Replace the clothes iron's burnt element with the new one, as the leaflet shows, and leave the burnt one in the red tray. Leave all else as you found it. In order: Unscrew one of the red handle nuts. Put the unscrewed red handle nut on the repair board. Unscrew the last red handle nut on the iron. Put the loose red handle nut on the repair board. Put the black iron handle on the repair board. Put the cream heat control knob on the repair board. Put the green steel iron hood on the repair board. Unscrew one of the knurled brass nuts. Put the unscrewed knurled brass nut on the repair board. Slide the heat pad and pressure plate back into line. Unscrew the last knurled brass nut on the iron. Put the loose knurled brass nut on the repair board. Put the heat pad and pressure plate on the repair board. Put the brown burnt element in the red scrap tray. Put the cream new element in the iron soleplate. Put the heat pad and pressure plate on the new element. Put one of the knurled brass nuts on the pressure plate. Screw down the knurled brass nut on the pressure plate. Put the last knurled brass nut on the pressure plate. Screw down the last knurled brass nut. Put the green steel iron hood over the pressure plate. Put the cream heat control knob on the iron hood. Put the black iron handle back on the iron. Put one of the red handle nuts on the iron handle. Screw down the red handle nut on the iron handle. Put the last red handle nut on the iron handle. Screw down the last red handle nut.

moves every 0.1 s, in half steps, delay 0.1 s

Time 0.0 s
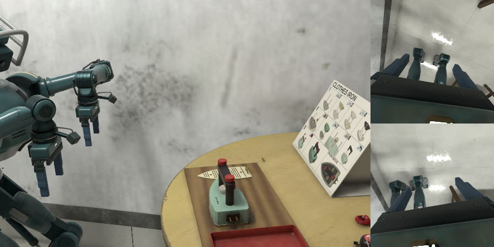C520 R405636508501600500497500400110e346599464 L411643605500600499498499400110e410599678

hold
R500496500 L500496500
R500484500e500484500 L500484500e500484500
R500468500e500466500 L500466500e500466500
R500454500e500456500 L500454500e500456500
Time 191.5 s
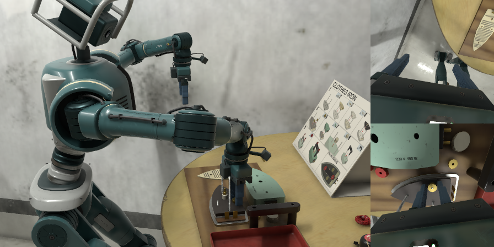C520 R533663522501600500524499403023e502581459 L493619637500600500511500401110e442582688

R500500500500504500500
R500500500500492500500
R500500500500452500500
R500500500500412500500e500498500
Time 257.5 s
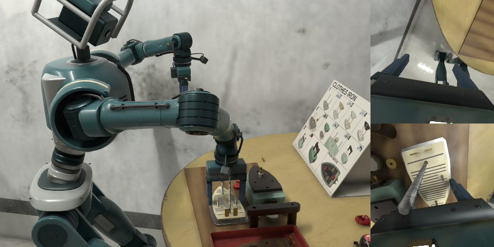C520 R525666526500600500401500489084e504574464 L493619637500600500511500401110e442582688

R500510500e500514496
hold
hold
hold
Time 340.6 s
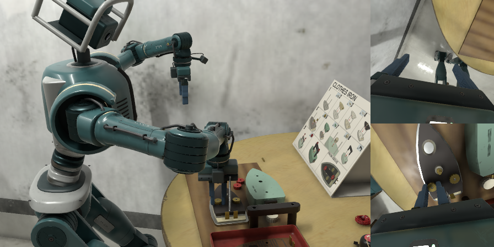C520 R519663520501600499600499493020e497589451 L493619637500600500511500401110e442584687

hold
R501500502500500500510
R501500502500500500508
hold
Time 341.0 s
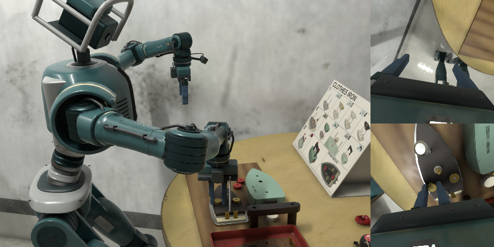C520 R519663521501600499600499492027e497589451 L493619637500600500511500401110e442584687

hold
R500500500500474500500
R500500500500430500500
R500500500500400500500e502492499
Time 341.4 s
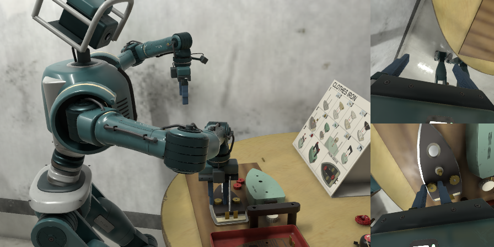C520 R519663521501600499600499507028e497589451 L493619637500600500511500401110e442584688

R500500500500390500500
R500500500500390500500
R500500500500390500500e500490500
R500500500500390500500
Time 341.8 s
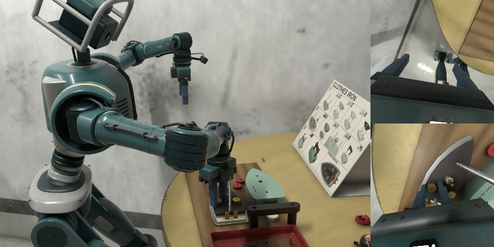C520 R519663521501600500563500577028e498588452 L493619637500600500511500401110e442584687

R500500500500390500500
R500500500500414500472
R500500500500458500500
R500500500
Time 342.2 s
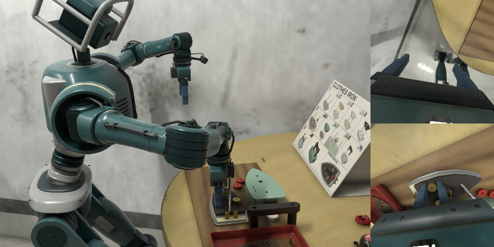C520 R519663521501600499499501600022e498587452 L493619637500600500511500401110e442583688

hold
R500500500500526500500
R500500500500570500500e499498498
R500500500500600500500
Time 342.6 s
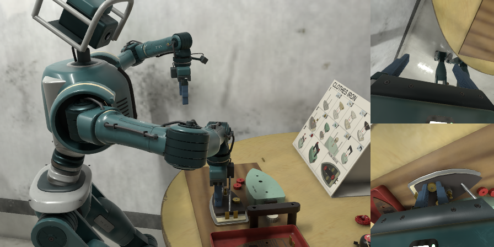C520 R519663521501600499512500599020e498587452 L493619637500600500511500401110e442583688

R500500500500608500500
R500500500500610500500e497506499
R500500500500612500500
R500500500500610500500e502502499
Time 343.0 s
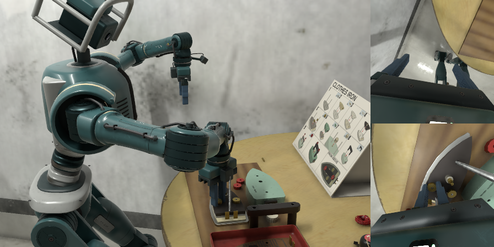C520 R519663521501600499581500559020e497588452 L493619637500600500511500401110e442584687

R500500500500610500500
R501500502500586500510
R501500502500542500508
R500500500
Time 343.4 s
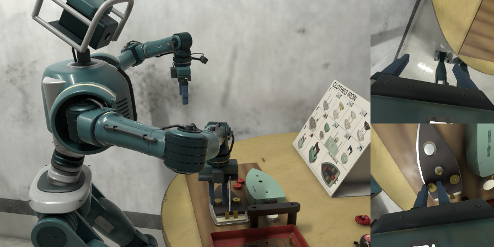C520 R519663521501600500600499493027e497589451 L493619637500600500511500401110e442584687

hold
R500500500500474500500
R500500500500430500500e503492501
R500500500500400500500
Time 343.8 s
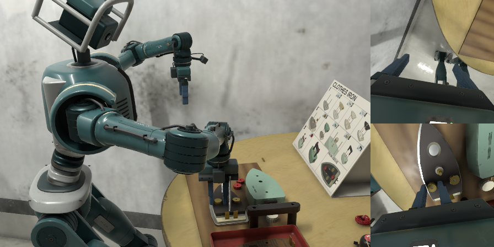C520 R519663521501600500600499507028e497589451 L493619637500600500511500401110e442584687

R500500500500392500500
R500500500500390500500e500490500
R500500500500390500500
R500500500500390500500
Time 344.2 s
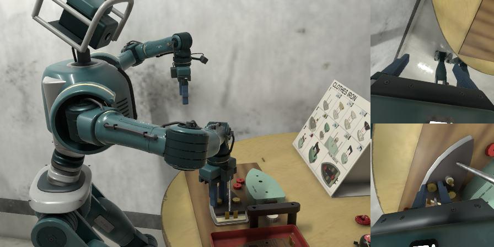C520 R519662521501600500563500578028e498587452 L493619637500600500511500401110e442584687

R500500500500388500500
R500500500500414500472
R500500500500460500500
R500500500500490500500
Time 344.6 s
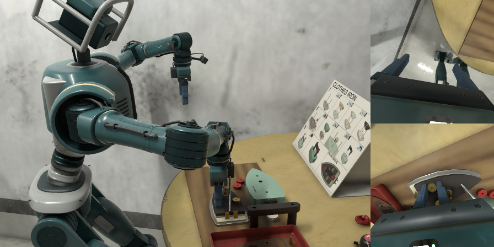C520 R519663521501600499499501600021e498587452 L493619637500600500511500401110e442584687

hold
R500500500500526500500e500496500
R500500500500570500500
R500500500500600500500
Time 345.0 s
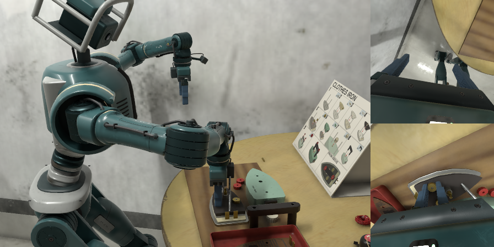C520 R519663521501600499512501599020e498587452 L493619637500600500511500401110e442584687

R500500500500610500500e498502496
R500500500500610500500
R500500500500610500500
R500500500500610500500e499504498
